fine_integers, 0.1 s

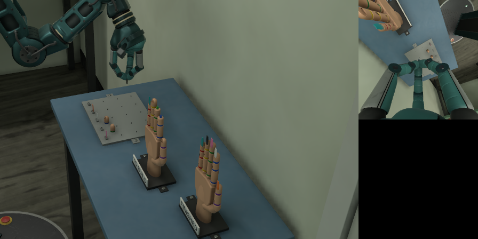R 441 152 261, -1 1 -100, -93 37 2, 0, tips 0 -5 151, 7 4 151, -5 3 151. Base. Camera 905 -1133 1088, -19 79 -58, 96 27 5
44094,15243,26117,17551,-25973,-233,0,0,-507,15091,739,427,15120,-531,307,15075,0,0,0

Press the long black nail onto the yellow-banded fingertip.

48172,11799,27906,17494,-25901,-120,6097,0,3343,11611,-3654,-2091,9618,3607,-2108,9647,26,0,-2
